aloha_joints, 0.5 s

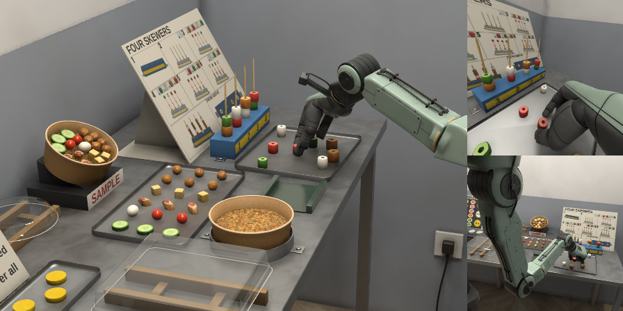R joints -4 6 103 -11 -67 53, 664 39 27, 27 33 -91, 76 -65 -1, 16, tips 19 32 149, 20 81 150, 8 53 89, -13 48 80. Torso joints 636. Base. Camera -542 1154 672, 73 -56 -38, -62 -79 -2
[-0.073, 0.113, 1.797, -0.195, -1.177, 0.931, 0.14, 0.019, 0.032, 0.149, 0.020, 0.081, 0.150, 0.008, 0.053, 0.089, -0.013, 0.048, 0.080, 0.636, 0.000, 0.000, 0.000]

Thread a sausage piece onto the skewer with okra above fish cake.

[-0.074, 0.110, 1.797, -0.197, -1.174, 0.934, 0.07, 0.019, 0.037, 0.149, 0.021, 0.075, 0.150, 0.008, 0.053, 0.089, -0.013, 0.048, 0.080, 0.636, 0.000, 0.000, 0.000]
